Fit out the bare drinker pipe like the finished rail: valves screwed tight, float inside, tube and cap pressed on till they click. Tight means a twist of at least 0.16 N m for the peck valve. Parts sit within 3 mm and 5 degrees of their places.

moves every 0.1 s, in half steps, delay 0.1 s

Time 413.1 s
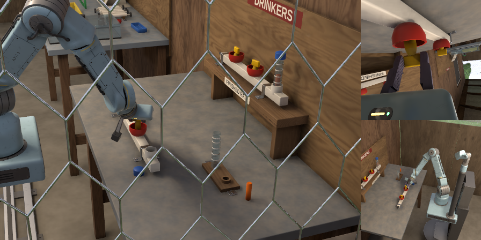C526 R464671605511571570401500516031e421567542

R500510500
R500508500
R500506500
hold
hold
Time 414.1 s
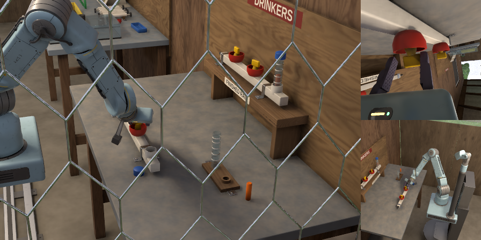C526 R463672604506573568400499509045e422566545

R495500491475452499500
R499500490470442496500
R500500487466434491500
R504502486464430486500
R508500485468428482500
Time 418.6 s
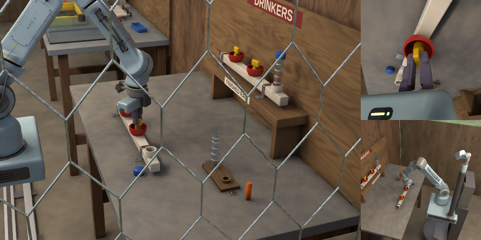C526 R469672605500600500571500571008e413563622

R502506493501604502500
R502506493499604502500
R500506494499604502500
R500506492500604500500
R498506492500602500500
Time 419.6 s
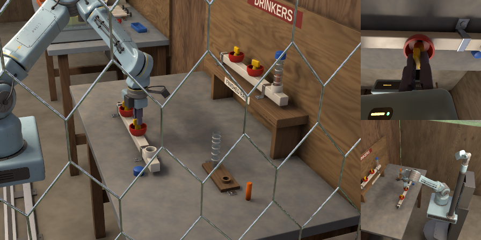C526 R469672604501600500538500407009e412583649

R498508499499580502500
R498508499499552502500
R498508501501526502500
R500508500501510502500
hold
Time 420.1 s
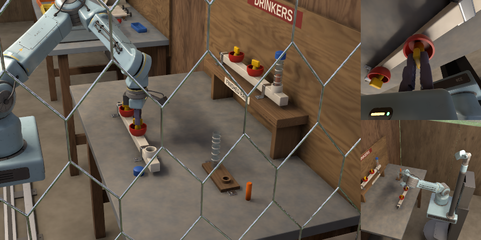C526 R469672603501600500484500401008e412590654

hold
R500508500501498502511
hold
hold
hold
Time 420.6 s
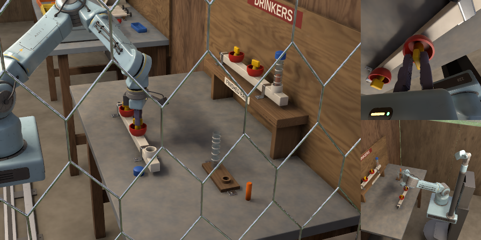C526 R469673603500600500484500401020e412590654

R499502496500494500524
R499502488500484500500
R503502480500466500500
R508500477500440500500
R513500486500418500500
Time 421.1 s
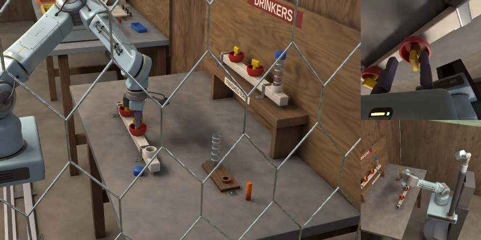C526 R469673600500600500511500401044e414586649

R514500498501404502500e511462459
R515500508500396500500e506462458
R514500512502394499500e503462460
R513498515502394499500e502462458
R510498518500394500500
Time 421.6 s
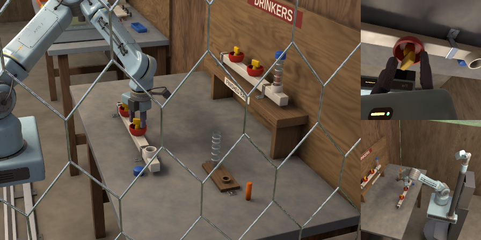C526 R473673601500600500583500445044e416575637

R504498520500394500500
R500498521500394500500
R497500520500396500500
R493500519500394500500
R488498516500392500500
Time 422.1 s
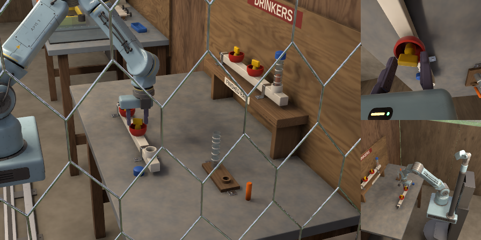C526 R473673606500600500591500542044e415566625

R485498513500396500500
R483500511500394500500
R481500508500396500500
R480500504500396500500
R479500500500394500500e497482461
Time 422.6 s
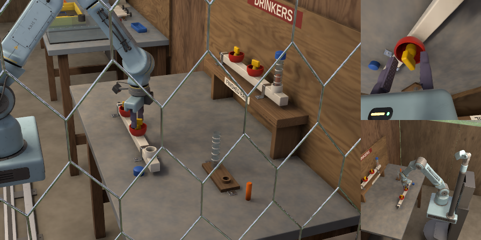C526 R468673609500600500502500600044e414559613

R482500495499394498500e497484461
R483498492499396498500e498484459
R484500488500394500500e501486456
R488500487500394500500
R491500484498394501500
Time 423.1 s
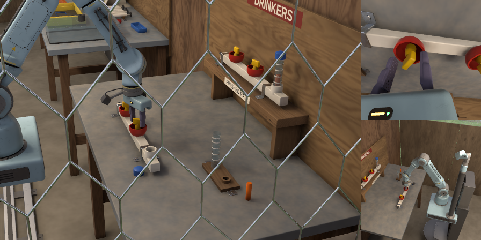C526 R463673607500600500422500563044e415556602

R494498481498396501500
R496500480500396500500
R502500479500394500500
R507500481500396500500
R510500485500396500500
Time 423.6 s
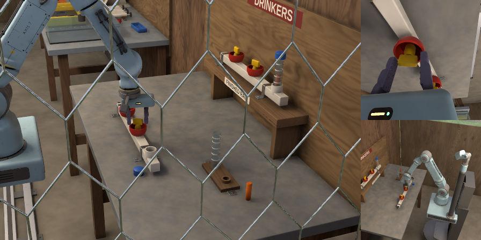C526 R463673602500600500409500458044e417555589

R512500486500394500500
R517500487498394501500
R518500497498406501486
R517500516500430500500e512510490
R511500522500456500477e509508503
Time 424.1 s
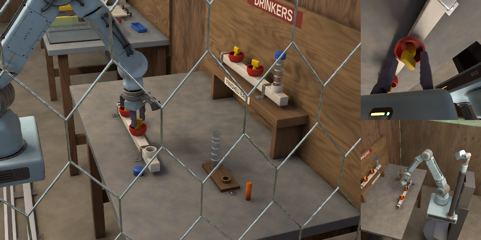C526 R467673600500600500471500404039e421557580

R505500517500480500500
R502500506500496500485
hold
hold
hold
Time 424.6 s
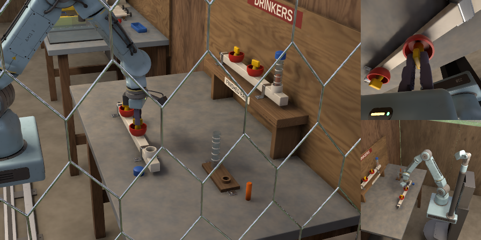C526 R468673603500600500485500401009e421558581

R500500500
hold
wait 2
R500500500500522500500
R498500501502548499500
R496500501502574499500
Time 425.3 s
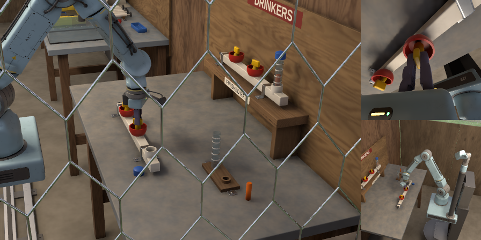C526 R468673603500600500468500405009e421557582

R496500501500594500500
R497500503500600500500
R497500503502602499500
R497500505502604499500
R497500505502602499500
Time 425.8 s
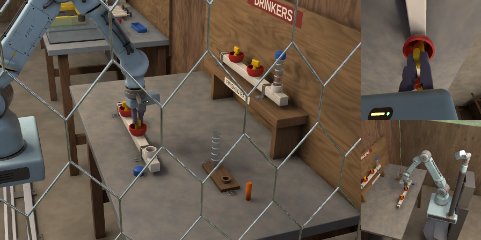C526 R467673603500600500404500470009e418556591

R499502504502602499500e491500540
R499502504502604499500
R501502504502604499500
R501502504502602499500
R502502501502602499500
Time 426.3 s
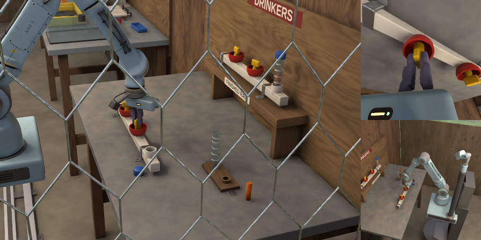C526 R467673605500600499422500563009e416557601

R502502501502604499500
R502502501502602499500
R504502499500602500500e494512543
R504502499500604500500
R505502496500602500500
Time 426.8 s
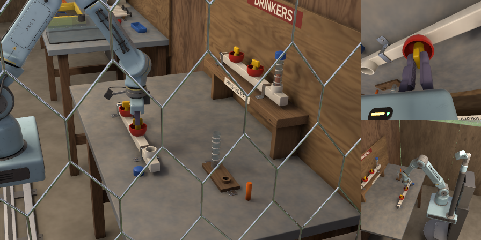C526 R468673605500600500510500599009e414559612

R505504496500602500500
R505504494500604500500
R505504494500604500500e498522549
R504504493500602500500
R502504493501602502500
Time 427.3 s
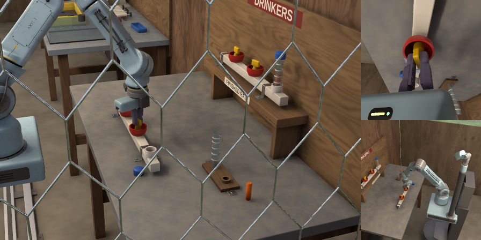C526 R469673605500600500593500538009e413564625

R502504491501604502500
R500506492500602500500
R500506492498604501500e501540554
R498506492499604502500e501544554
R498506492501604502500e500546550
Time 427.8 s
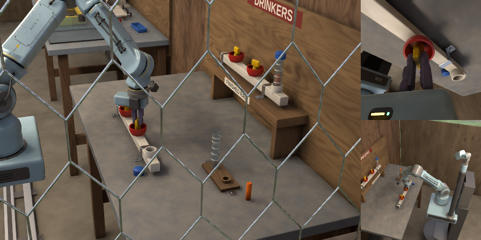C526 R469673604500600500583500444009e412573638

R498506492500602500500
R496506493498602501500
R496506495499604502500
R496506495499600502500
R497506497498578501500
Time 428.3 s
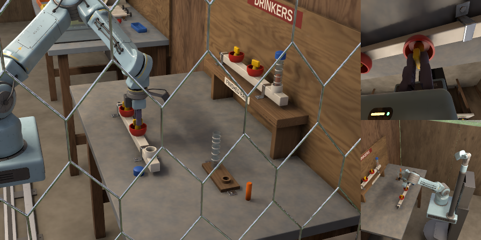C526 R469673603501600500503500400009e412586650

R498506499498556501500
R499506498501530502500
R499506498
hold
hold
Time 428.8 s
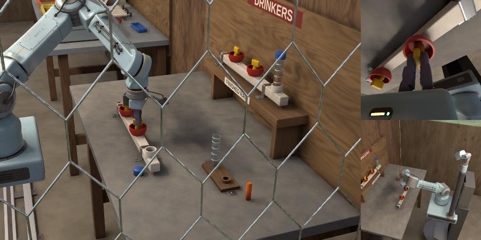C526 R469673603501600501484501401009e412590653

R499506498498498501511
hold
hold
hold
R499502496501494502524
R500502487501486502500
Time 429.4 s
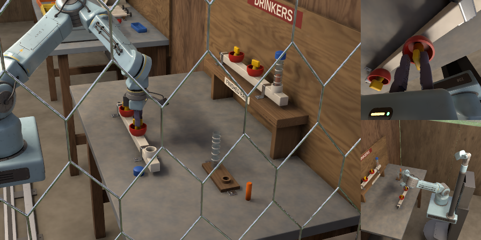C526 R469673603500600500485500401022e412590653

R503502480500466500500
R506500479502440499500
R512498486502420499500
R516498499500404500500
R517500509500396500500
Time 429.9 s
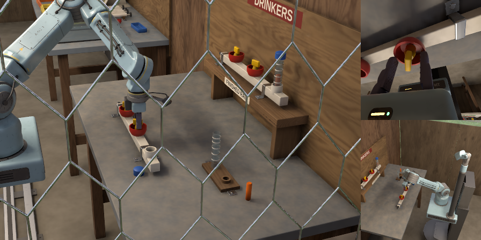C526 R471673599500600500536500407044e415581643

R514500512500394500500
R513498515502394499500e501466462
R508498519502394499500e500468465
R503500518500394500500
R501500518499394498500
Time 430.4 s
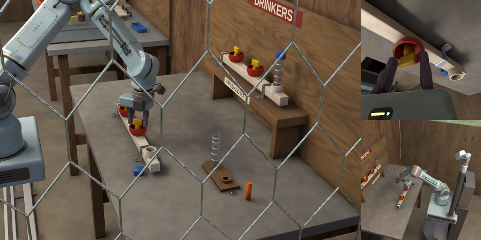C526 R473673603500600500598500482044e416571632

R497498520500394500500
R491498519500394500500
R488498516500396500500
R486500515500394500500
R484500511500394500500
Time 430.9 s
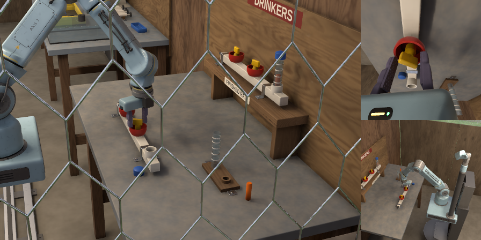C526 R472673608500600500567500574044e415563620

R481500508500396500500
R480498504500394500500
R479500500500394500500
R480500496499394498500
R481500491499394498500e497486461
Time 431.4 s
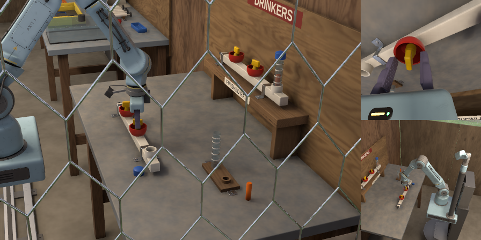C526 R466674609500600500473500596044e415558608

R484500488500394500500e501488462
R488500487500396500500
R491500484498394501500
R494498481498394501500
R499498482500396500500
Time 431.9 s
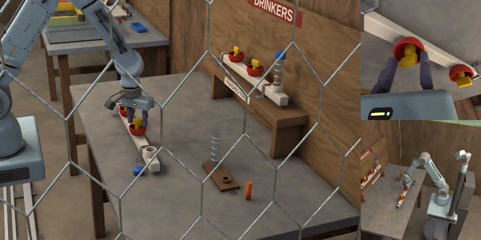C526 R463674606500600499404500527044e416555596

R503500480500396500500
R507500481500394500500
R509500483500396500500
R512500484500396500500
R515500487498394501500
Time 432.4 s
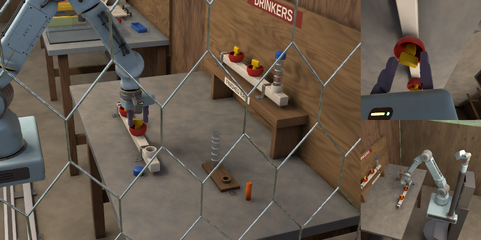C526 R464673600500600500433500426044e419556583

R518500499498406501486
R517500516500428500500
R513500521500456500477
R506500515500480500500
R502502508500496500485
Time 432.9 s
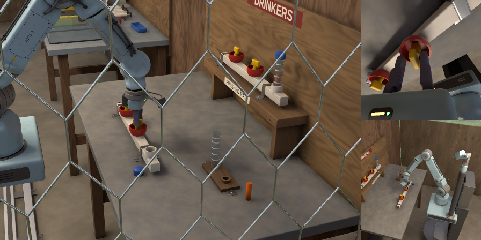C526 R468673602500600500484500401020e422558579

hold
R498500501
hold
hold
hold
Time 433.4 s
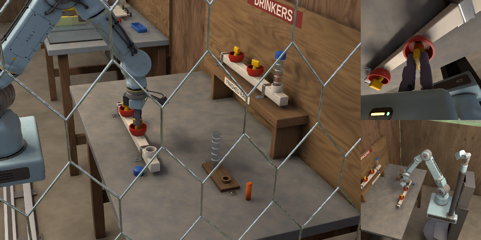C526 R468673603500600500485500401009e422558579

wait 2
R498500501500522500500e496496514
R496500501502548499500
R496500501502574499500
R494500502502594499500
R495500504502600499500
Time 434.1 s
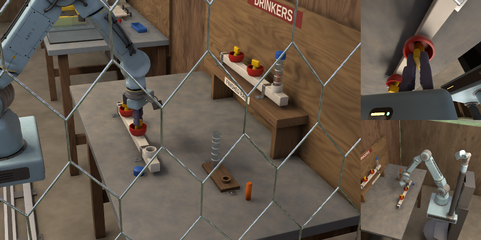C526 R467673603500600500437500422009e420557585

R495500506502604499500
R497500505502604499500
R497500505502604501500e489500541
R498500507502602499500
R500500506502602499500
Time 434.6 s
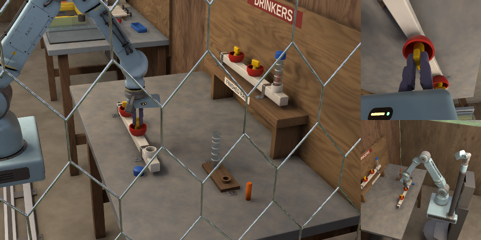C526 R467673604500600499400500510009e418556595

R502500506502602499500
R501502504502602499500
R503502503502604499500
R503502503502602499500
R504502501500602500500
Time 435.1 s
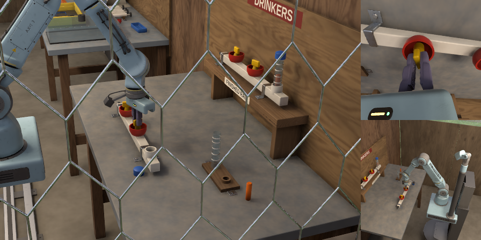C526 R467673605500600500461500592009e416558605

R504502501500604500500
R506502498500604500500
R506502498500604500500e497516547
R505502496500604500500
R505502494500602500500
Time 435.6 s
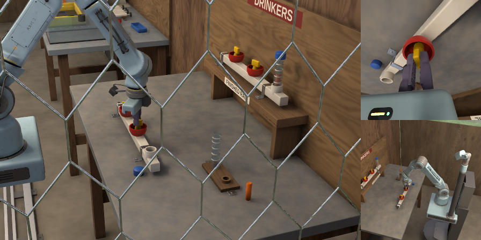C526 R468673605500600500547500588009e414561617

R504504493500602500500
R504504493500604500500
R503504491501602502500e500530550
R502504491501604502500
R501504489498604501500
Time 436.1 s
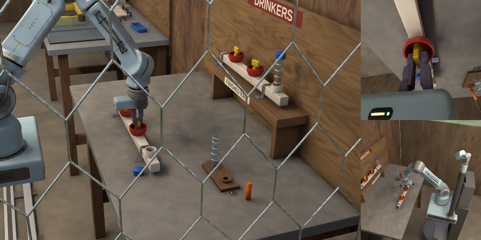C526 R469673605500600500599500510009e413567630

R499504490498604501500
R499506490500604500500
R497506490501602502500
R495506491499604502500
R496506493499604502500
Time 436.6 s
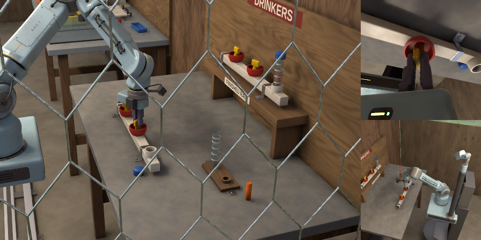C526 R469673604500600501563500423009e412577642

R494506493499602502500
R494506495499602502500
R495506497499586502500
R495506497499568502500
R498506499499552502500
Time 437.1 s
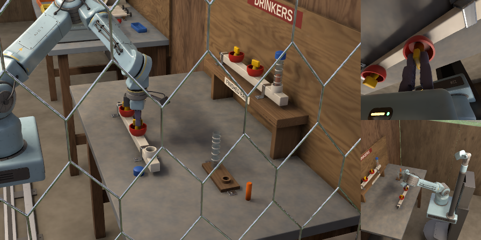C526 R469673603501600501484501401009e412589652

R498506499498536501500
R498506499498520501500
R498506501501510502500
hold
hold
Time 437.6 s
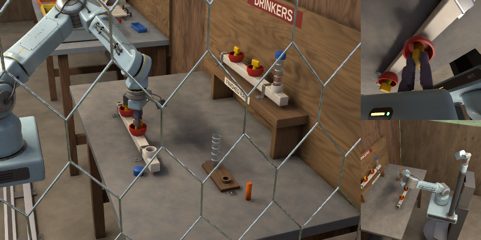C526 R469673603501600500469500405009e412592654

R498506501501502502512
hold
hold
hold
hold
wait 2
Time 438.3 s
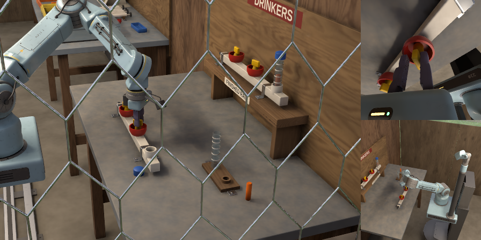C526 R468673603500600500468500405022e412592654

hold
R499482496
R502462487501494502500
R526454467501462504503
R555460446502428508505
R571472435499410511500
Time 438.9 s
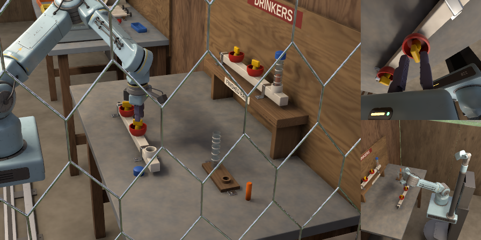C526 R474665597497600500495500400027e417583644

R574482432497404511503
R576490432497404511500
R577494429495404510500
R575500430492404509500e554514436
R574502434492406507503
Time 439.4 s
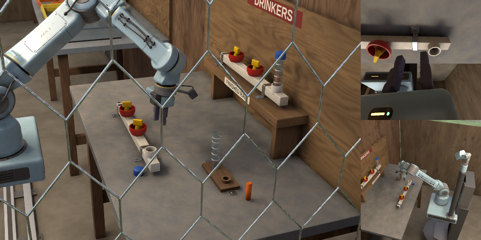C526 R493662579490599491570500428030e434581622

R578504431489404505500
R578502431488406503500
R579504435487408500500
R581508434489406497500
R581510434489404497500
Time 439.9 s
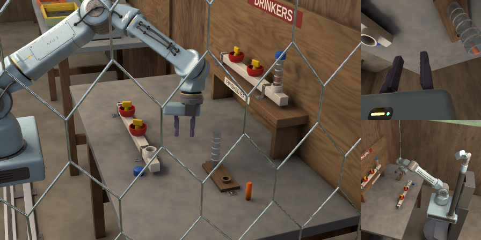C526 R514663560503597476599500511033e444585603

R581510434488408495500
R585514433489410493500
R588518432493414492500
R581522436495428491500
R568524447496446493500
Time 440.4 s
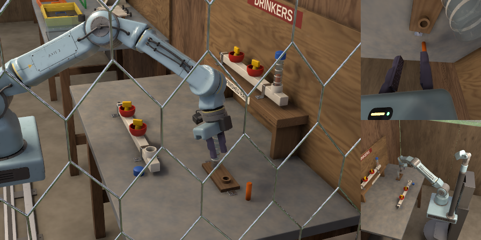C526 R539668540529594482553500585033e452593577

R547520463498464494500
R531516476499480496500
R516508489499490498500
R508506498
hold
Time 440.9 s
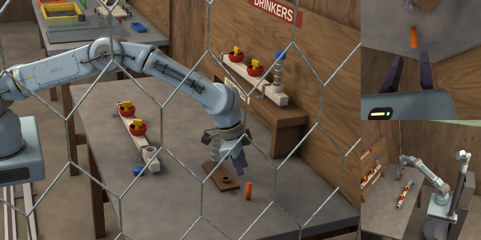C526 R547671534535593487535500594033e455602567

hold
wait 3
R499500502
hold
hold
hold
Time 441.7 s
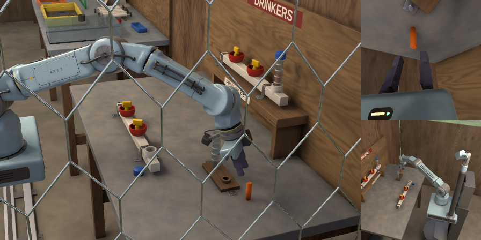C526 R547672534535593487535500594033e455601568

R505516494
R507532489500500500496
R511542486
R512542486499500498495
R511536488
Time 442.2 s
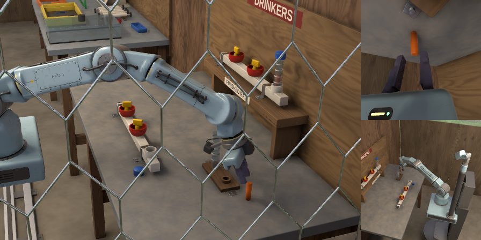C526 R549681531535593487535500594027e457609565

R508526491500500500500
R503514495
R501506496
hold
R500502500
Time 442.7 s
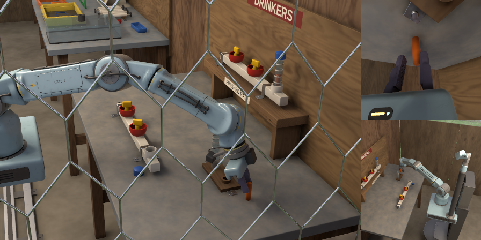C526 R550684530535593487535500594027e458613563

R500500500500500500484
R500500500
hold
hold
hold
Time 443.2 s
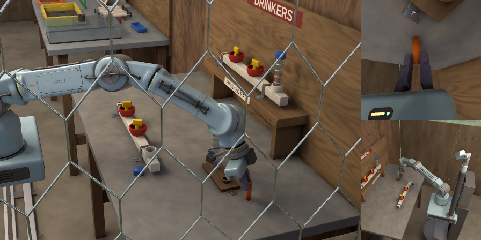C526 R550684530535593487535500594014e458613563

hold
R493480506500502500496
R483460511
R461452524500506500500
R443458534500512500500
R430458544500514500500
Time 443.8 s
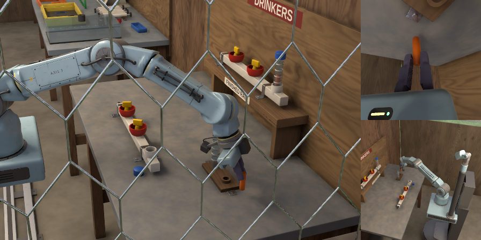C526 R540673536535592484541500591014e453597570

R419462549501516502500
R408466554501518502500
R402470558501518502500
R397474562501520502500
R397478562501520502500e435438576
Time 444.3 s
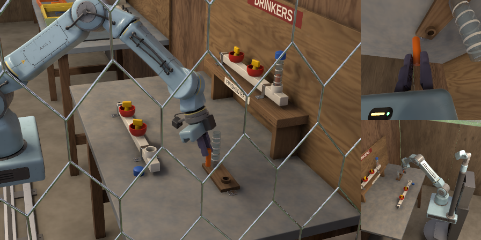C526 R517665550531593479555500583014e438573587

R397480560500520500500e434446574
R395484562500520500500
R399490559501518502500
R408500554501514502500
R422506546501512502500
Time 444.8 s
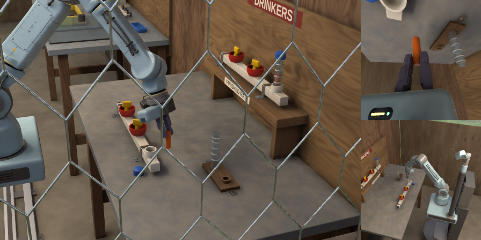C526 R487662567528593474569500572014e419560605

R445508533501508502500
R465506523
R483504511500502500500
R493502504
hold
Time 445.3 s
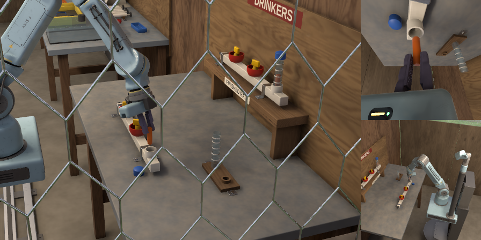C526 R480663571526593473571500570014e414558610

hold
R502502499
R503512497498500501500
R505524496
R503530497
R501532498
